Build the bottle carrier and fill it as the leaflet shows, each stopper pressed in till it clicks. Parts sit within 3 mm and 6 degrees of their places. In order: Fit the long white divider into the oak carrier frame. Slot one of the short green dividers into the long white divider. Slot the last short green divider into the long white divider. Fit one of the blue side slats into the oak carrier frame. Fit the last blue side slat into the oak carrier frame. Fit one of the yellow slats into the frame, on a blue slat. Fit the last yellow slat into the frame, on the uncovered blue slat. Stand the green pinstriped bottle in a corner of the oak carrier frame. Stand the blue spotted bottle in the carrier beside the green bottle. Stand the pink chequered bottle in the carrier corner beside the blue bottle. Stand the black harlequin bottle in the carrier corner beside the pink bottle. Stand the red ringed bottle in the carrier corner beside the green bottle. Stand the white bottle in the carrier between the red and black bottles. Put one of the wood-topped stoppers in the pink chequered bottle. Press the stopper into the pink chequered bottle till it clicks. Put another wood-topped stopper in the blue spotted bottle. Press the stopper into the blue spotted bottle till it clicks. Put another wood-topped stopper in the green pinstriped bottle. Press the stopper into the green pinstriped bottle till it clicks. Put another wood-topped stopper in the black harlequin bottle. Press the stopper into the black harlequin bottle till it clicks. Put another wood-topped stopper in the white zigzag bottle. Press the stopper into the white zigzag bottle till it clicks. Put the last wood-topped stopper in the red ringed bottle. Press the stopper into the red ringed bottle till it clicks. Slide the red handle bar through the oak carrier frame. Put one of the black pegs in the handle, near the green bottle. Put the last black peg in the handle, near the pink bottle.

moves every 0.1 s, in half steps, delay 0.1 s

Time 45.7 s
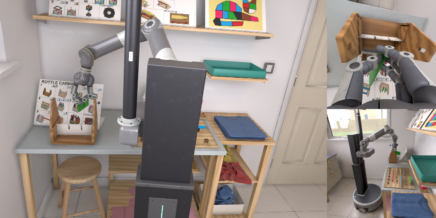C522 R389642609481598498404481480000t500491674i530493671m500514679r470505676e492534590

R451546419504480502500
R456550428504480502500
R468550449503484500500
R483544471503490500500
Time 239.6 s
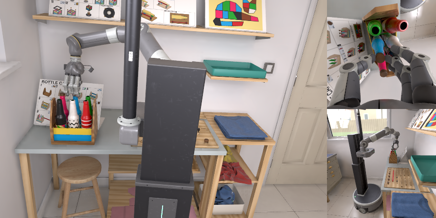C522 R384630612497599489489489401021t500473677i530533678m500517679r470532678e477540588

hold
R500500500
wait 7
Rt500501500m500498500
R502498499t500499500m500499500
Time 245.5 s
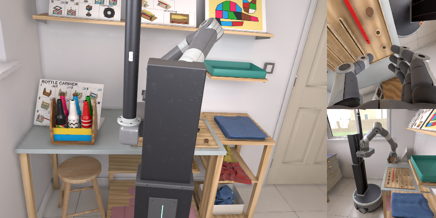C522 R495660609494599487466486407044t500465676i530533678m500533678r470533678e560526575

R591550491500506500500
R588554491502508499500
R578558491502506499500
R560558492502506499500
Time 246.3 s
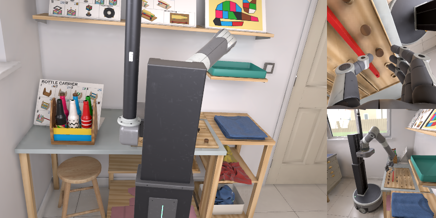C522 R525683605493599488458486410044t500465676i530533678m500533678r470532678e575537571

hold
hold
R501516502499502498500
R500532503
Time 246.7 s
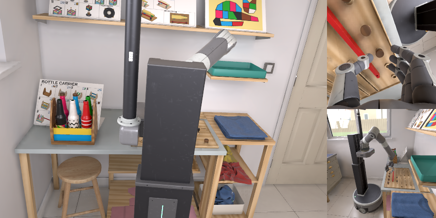C522 R525683605494599488458487410044t500465676i530533678m500533678r470532678e575537571

R500538503
R500534500
R499518498
R500504500
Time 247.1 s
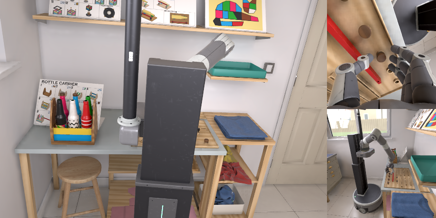C522 R525690606494599487457486411044t500465676i530533678m500533678r470532678e574543575

hold
hold
Rt500510500m500491501
hold
Rt500509500m500490501
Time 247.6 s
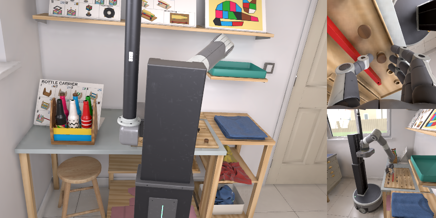C522 R525691606494599488457486411042t500466676i530533678m500532679r470532678e574543575

Rm500488499
Rm500490499
Rt500502500m500489498
Rt500503499m500486497
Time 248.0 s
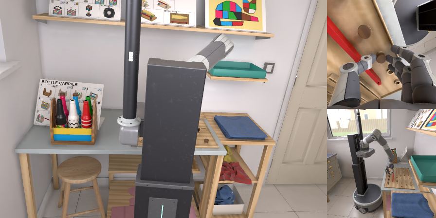C522 R525691606494599488457486411024t500474676i530533678m500521679r470532678e574543575

Rt500505499m500485496
Rt500507498m500483494
Rt500509497m500483493
Rt500511496m500483493
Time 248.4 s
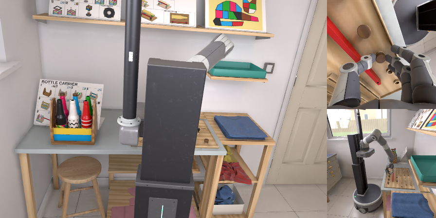C522 R525691605494599488457486411022t500473677i530533678m500518680r470532678e574543575

Rt500513496m500483493
R501500502
R501490502
R498478501
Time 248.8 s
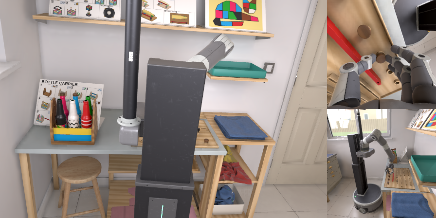C522 R525690605494599488457486411021t500474676i530533678m500519680r470532678e574543575

R496458501500498500500
R484440502e497460480
R457432503500496500500e483458488
R430432503500494500500e467460500
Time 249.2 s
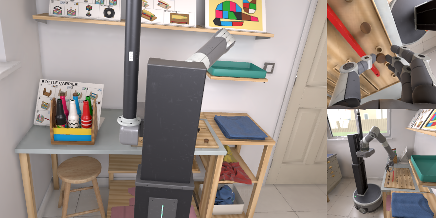C522 R523680606494599488458487410021t500474676i530533678m500519680r470532678e574537572

R412436504500494500500e457466510
R408442505500494500500e455474517
R408448507
R405452507498496501500
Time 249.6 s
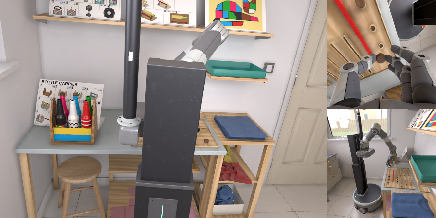C522 R504666607495599488463487408021t500474676i530533678m500519680r470532678e565528573

R402454507498494501500
R401454505500494500500
R402454507500496500500e447494523
R403456508500496500500e450498523
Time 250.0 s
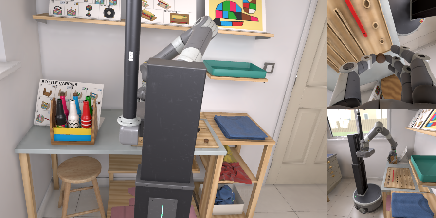C522 R482655609496599488466487407021t500474676i530533678m500519680r470532678e553525578

R402458507498494501500
R402456507501494502500
R399456506501496502500
R401456505500496500500
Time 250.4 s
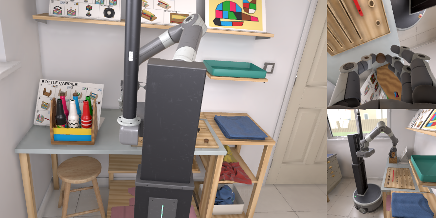C522 R460645610496599488470487406021t500474676i530533678m500519680r470532678e540524583

R403456508500494500500
R402456507501494502500e438508514
R402456507501494502500e435512514
R402454507500494500500e430508510
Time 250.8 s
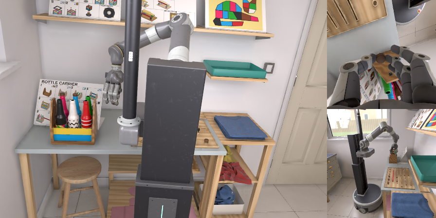C522 R438635612497599488473487404021t500474676i530533678m500519680r470532678e525524587

R402456507500494500500
R402458507498494501500
R402460507498494501500
R405466507497492502500
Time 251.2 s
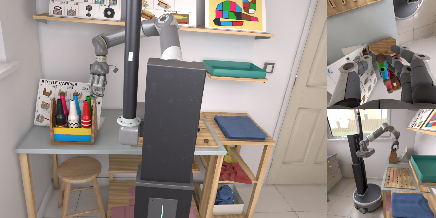C522 R416625613497599486478486403021t500474676i530533678m500519680r470532678e508527589

R426494506496492501500
R454518505497494500500
R480518503
R496508501
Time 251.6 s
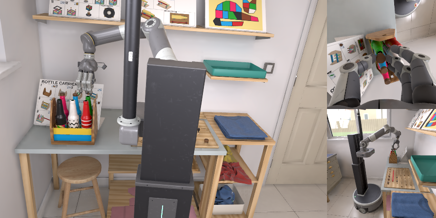C522 R401625615499599483483483403021t500474676i530533678m500519680r470532678e492533590

hold
hold
hold
R504502495504500502500
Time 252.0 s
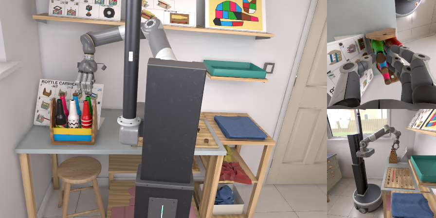C522 R401626615498599484483484403021t500474676i530533678m500519680r470532678e491533590

R507506492507500502500e518494501
R505510496
R502516499
R500520500
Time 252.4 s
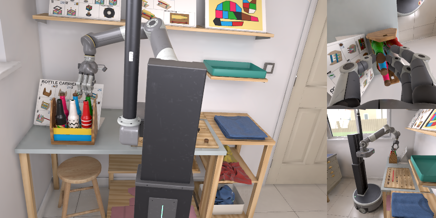C522 R402628614497599487483487402021t500474676i530533678m500519680r470532678e494533590

R502518499
R502512499
R500506500
hold
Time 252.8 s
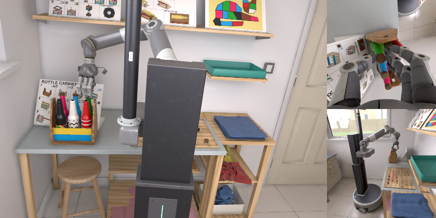C522 R402631614497599487483486402021t500474676i530533678m500519680r470532678e493534591

Rt500501500m500494498
Rt500502499m500490496
Rt500503499m500487494
Rm500489496
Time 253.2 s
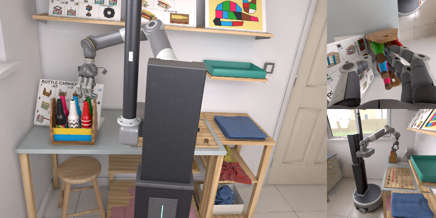C522 R402631614497599487483487402022t500473676i530533678m500519679r470532678e493534591

Rt500502500m500497500
Rt500501500i500501500m500502501r500501500
Rt500499500i500503500m500504501r500503500
Rt500497500i500504500m500504500r500504500
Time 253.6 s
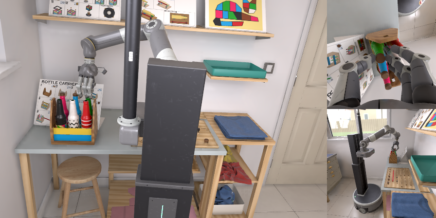C522 R402631614497599487483487402024t500472677i530533678m500520680r470533678e493534591

Rt500496500i500505500m500505500r500505500
R500498500t500493500m500512499
R500490500t500495499i500501500r500501500
R500482500i500497500m500508498r500497500
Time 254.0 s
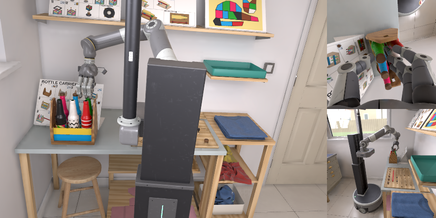C522 R402631614497599487483486402037t500467677i530538678m500528680r470538678e493534591

R501476504i500495500m500503499r500495500
R504474512
R506482531498498501500
R507494542496498501500
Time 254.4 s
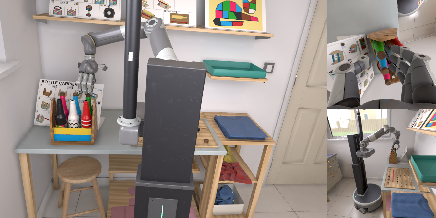C522 R402626616497599487484486402044t500465676i530534678m500533678r470533678e494532590

R505508536
R503518520497500500500
R502522509
R501524502
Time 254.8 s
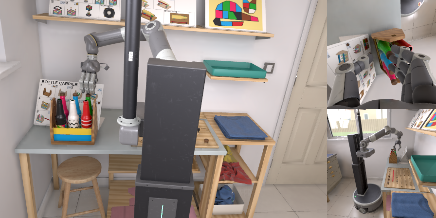C522 R403628622497599484484483403044t500465676i530533678m500533678r470533678e492536592

R501530502
R501538502
R502536503m500499502
Rm500499504
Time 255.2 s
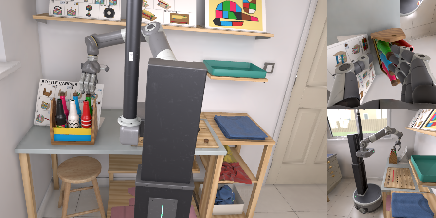C522 R403629622496598482484482403044t500465676i530533678m500533675r470533678e492538592

hold
Rm500499505
R501528502
R501510502m500499506e506498501
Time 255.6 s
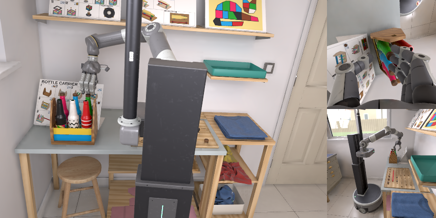C522 R403629622495598481484481403045t500465676i530533678m500533676r470533678e492538593

R501488502
R504466502m500499504
R510450497506504501500m500499501
R545460493503510500500m500499498
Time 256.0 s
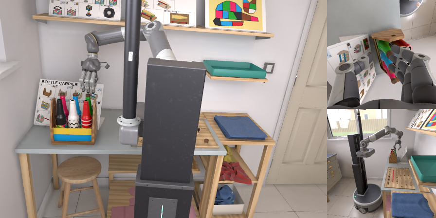C522 R404624623496599483484483403044t500465676i530533678m500533681r470533678e493536592

R580486492502516499500m500500497
R597508492500518500500
R603520490500518500500e594474491
R600530489500516500500e588484491
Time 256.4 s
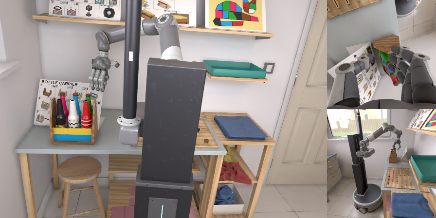C522 R421622621494599485472484405044t500465676i530533678m500532679r470533678e508527589

R598534491499514498500e580486487
R597536489499514498500
R596538490500514500500
R597538489500514500500
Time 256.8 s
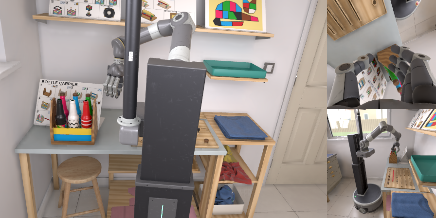C522 R443630618493599487461485409044t500465676i530533678m500532678r470533678e526523586

R597538489499514498500
R596538490499512498500
R597540492499512498500e566502478
R596540490500514500500
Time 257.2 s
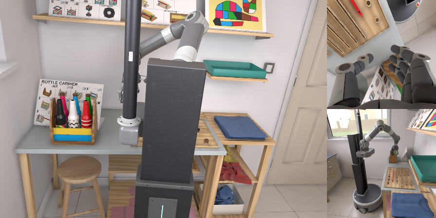C522 R465638616492599487452485414044t500465676i530533678m500533678r470533678e541520580

R596540490500514500500
R596540490499514498500
R596540490499514498500
R596542490500512500500
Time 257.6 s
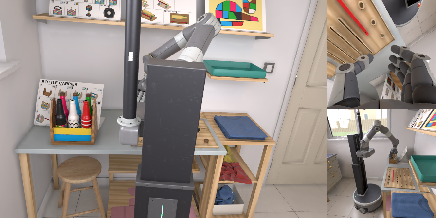C522 R486647614490599488443485419044t500465676i530533678m500533678r470533678e555521574

R596540490502512499500e553510470
R594540489502514499500e551512471
R594542489499514498500
R594542491499514498500
